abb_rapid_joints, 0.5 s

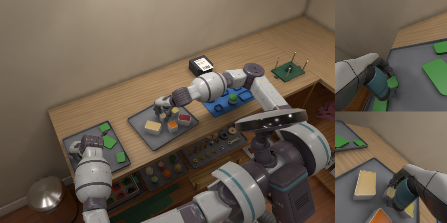R joints 125 21 -82 111 55 -89 76, 706 127 46, 0 0 -100, 98 20 0, 30, tips 22 33 153, 33 84 154, 8 83 154. L joints 129 85 -90 107 60 -73 60, 707 603 24, -1 0 -100, -83 -56 1, 38, tips 21 -28 153, 34 -88 154, 9 -86 154. Torso joints 275. Base. Camera -148 640 1248, 55 -35 -76, -55 -84 -1
T_ROB_R: MoveAbsJ [124.7,21.4,-82.4,110.9,55.2,-88.8,76.1], vmax, fine, tool0;
T_ROB_R: g_MoveTo 29.5;
T_ROB_R: Set_thumb [22.0,33.2,152.9];
T_ROB_R: Set_index [33.0,83.6,154.4];
T_ROB_R: Set_middle [8.4,82.7,154.2];
T_ROB_L: MoveAbsJ [129.3,85.1,-90.0,106.5,60.0,-72.5,59.6], vmax, fine, tool0;
T_ROB_L: g_MoveTo 38.1;
T_ROB_L: Set_thumb [21.3,-28.5,153.2];
T_ROB_L: Set_index [33.7,-87.6,154.2];
T_ROB_L: Set_middle [8.9,-86.4,154.2];
Set_torso [274.7];
Set_base [0.0,0.0,0.0];

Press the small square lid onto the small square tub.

T_ROB_R: MoveAbsJ [128.6,23.4,-79.0,111.2,61.3,-88.5,70.2], vmax, fine, tool0;
T_ROB_R: g_MoveTo 14.6;
T_ROB_R: Set_thumb [24.9,66.4,141.7];
T_ROB_R: Set_index [31.1,66.0,149.4];
T_ROB_R: Set_middle [7.7,65.3,147.4];
T_ROB_L: MoveAbsJ [133.7,84.0,-86.2,107.5,64.1,-78.9,55.2], vmax, fine, tool0;
T_ROB_L: g_MoveTo 22.8;
T_ROB_L: Set_thumb [21.8,-32.4,152.6];
T_ROB_L: Set_index [33.6,-86.2,154.3];
T_ROB_L: Set_middle [8.9,-84.0,153.5];
Set_base [0.0,-0.1,0.0];
